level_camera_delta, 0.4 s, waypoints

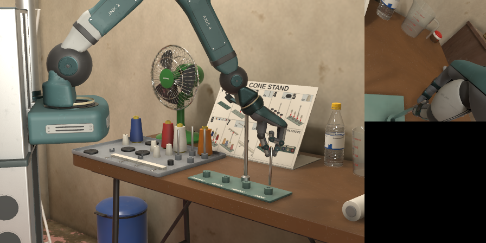R 247 362 1441, 0 100 0, 99 0 13, 0, tips 15 38 124, 17 56 125, 6 45 63. Base. Camera 1233, 0 19 98, 100 0 0

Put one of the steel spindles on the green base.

R498503499t502511497i501490497m500500501 B500500500
